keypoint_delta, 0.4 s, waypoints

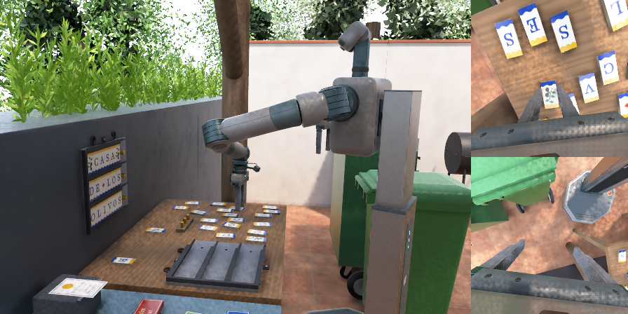R 483 331 2052, 0 100 0, -56 0 -83, 128. L 26 553 1712, 0 100 0, -33 0 -94, 38. Base. Camera 1367, 0 18 98, 100 -1 0

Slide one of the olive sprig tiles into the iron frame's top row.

R500500500 L500486499513501535488501463 B500500500
